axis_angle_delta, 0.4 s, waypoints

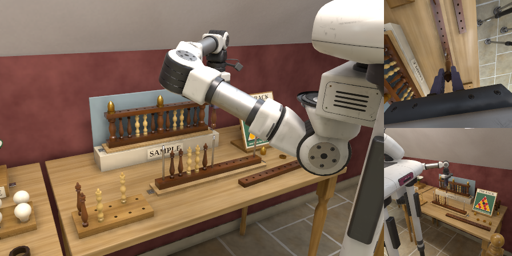R 683 -243 299, -1 0 -100, -92 39 1, 16. Base. Camera 81 684 635, 56 -74 -36, -79 -61 3

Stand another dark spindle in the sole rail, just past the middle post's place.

position: -1.0 -4.3 -8.4; rotation: -0.10 -0.99 -0.08 0.8; gripper: 0.0
